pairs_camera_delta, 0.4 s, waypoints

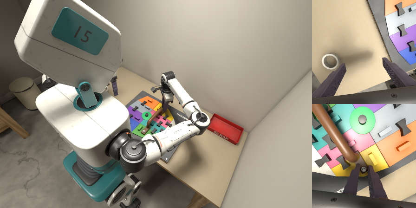R 55 25 1064, -5 64 77, -24 -75 61, 21. L -285 -98 1039, -5 65 76, 62 62 -48, 100. Base. Camera 882, 5 -64 -76

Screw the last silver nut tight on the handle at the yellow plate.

R: position x=+0 y=+0 z=+0 rotation rx=+2.7 ry=-33.5 rz=-39.7 grip=-21
